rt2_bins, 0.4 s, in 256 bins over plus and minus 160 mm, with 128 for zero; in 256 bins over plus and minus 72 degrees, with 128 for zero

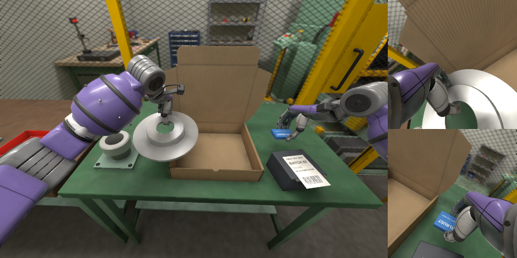R 574 -326 126, 3 20 -98, 100 5 4, 40, tips 15 16 125, 21 72 126, 4 71 125, -13 71 122. L 624 96 141, -6 0 -100, -100 4 6, 15, tips 18 -22 115, 20 -60 99, 7 -44 69, -10 -41 61. Base. Head 0 39. Camera 179 0 460, 78 0 -63, 0 -100 0

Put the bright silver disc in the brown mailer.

0 128 128 128 128 128 128 189 128 128 128 128 128 128 128 128 128 128 128 128 129 62 116 127 128 128 255 128 124 127 128 131 126 128 128 128 128 128 129 128 128 128 128 128
